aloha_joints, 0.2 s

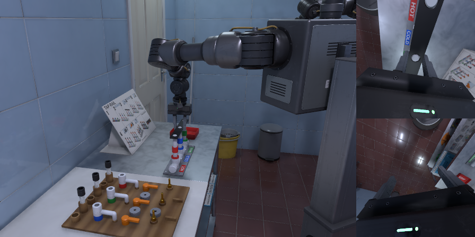R joints 120 43 -104 122 -84 22 168, 445 -282 450, 0 0 -100, 0 100 0, 110. L joints 86 32 -112 80 -65 0 104, 569 301 180, 1 0 -100, 57 82 0, 35. Torso joints 932. Camera -646 788 682, 88 -35 -33, -37 -93 -1
[1.497, 0.565, -1.952, 1.400, -1.143, 0.003, 1.815, 0.32, 2.102, 0.743, -1.822, 2.136, -1.462, 0.388, 2.936, 1.00, 0.932]

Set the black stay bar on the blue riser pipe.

[1.485, 0.561, -1.954, 1.389, -1.134, -0.002, 1.809, 0.00, 2.102, 0.743, -1.822, 2.136, -1.462, 0.388, 2.936, 1.00, 0.932]
